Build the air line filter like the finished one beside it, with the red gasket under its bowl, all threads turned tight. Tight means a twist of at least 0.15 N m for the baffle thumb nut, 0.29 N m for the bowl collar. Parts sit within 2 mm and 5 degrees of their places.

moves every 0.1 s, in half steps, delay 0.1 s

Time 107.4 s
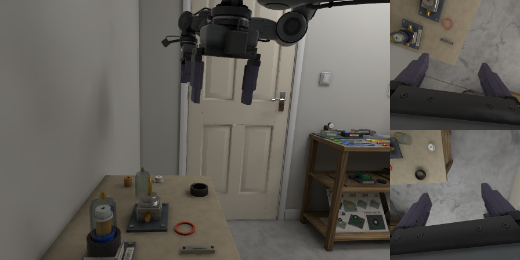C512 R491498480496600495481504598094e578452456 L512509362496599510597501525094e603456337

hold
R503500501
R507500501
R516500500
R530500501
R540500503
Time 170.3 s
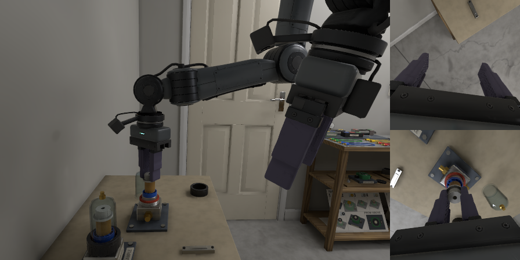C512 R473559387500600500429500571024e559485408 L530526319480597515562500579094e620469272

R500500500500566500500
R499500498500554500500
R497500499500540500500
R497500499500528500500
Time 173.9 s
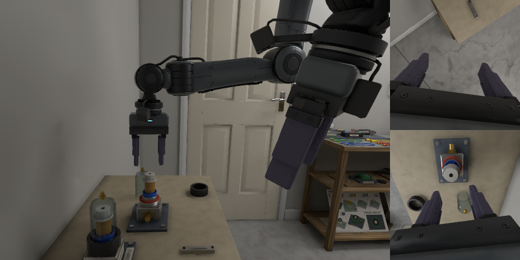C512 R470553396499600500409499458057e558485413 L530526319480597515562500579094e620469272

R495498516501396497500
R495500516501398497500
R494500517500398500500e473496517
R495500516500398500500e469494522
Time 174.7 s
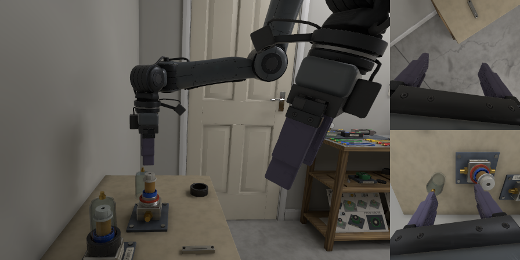C512 R468553403500600500535500406069e548483421 L530526319480597515562500579094e620469272

R496512518502398499500
R495512516500398500500
R495512516499398498500
R494512517501398497500
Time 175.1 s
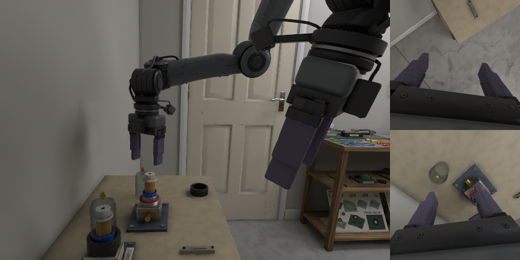C512 R467555407499600500592501460069e540479433 L530526319480597515562500579094e620469272

R494514517503398501500
R494514517504398503500
R495512519510400506500
R490512519517402514500
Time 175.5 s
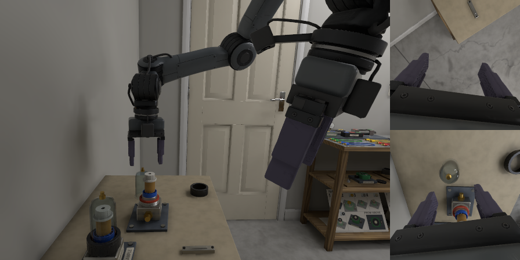C512 R466558411499600502593501538069e532472444 L530526319480597515562500579094e620469272

R487512518520404523500
R485510515521406530500
R489510513515414528500
R490512508508426523500
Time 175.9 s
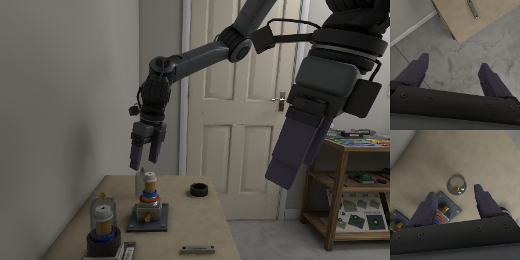C512 R463561415478597509542501591069e532464458 L530526319480597515562500579094e620469272

R493508504502452515500
R496504500499478507500
hold
hold
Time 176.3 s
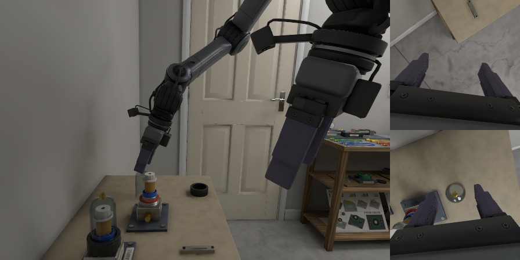C512 R461563416465594502504500600069e532458465 L530526319480597515562500579094e620469272

R500500500500500500500
hold
R500502500
R500506500
R502512499
R501526497
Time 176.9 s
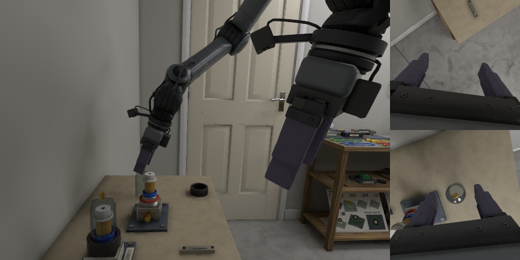C512 R461563416465594502504500600069e532458465 L530526319480597515562500579094e620469272

R499536498
R498536501
R500530500500500500471
R500520500
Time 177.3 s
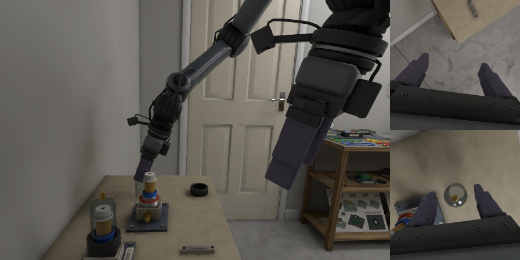C512 R461570416465594502504500600069e531461461 L530526319480597515562500579094e620469272

R500510500
hold
hold
hold
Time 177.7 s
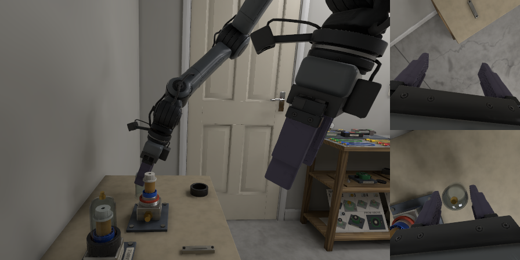C512 R461573416465594502504500600047e531462460 L530526319480597515562500579094e620469272

R500500500500500500494
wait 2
R500494500
R501486497
R502466492500498500500
